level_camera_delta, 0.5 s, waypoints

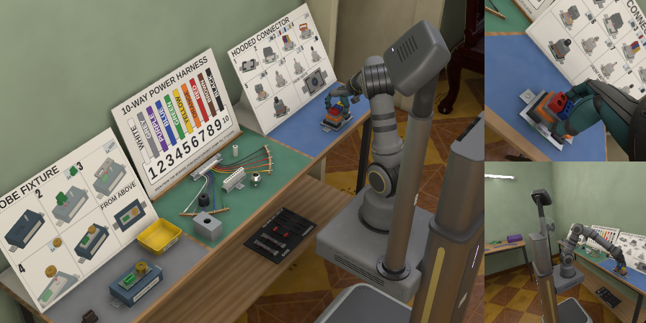R 285 1330 1845, 0 100 1, -78 -1 62, 42, tips 13 11 105, 18 65 105, 3 65 105. Base. Camera 1372, -1 64 77, 100 2 0

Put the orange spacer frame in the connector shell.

R500492501500500500504t500498500i500502500m500502500 B500500500
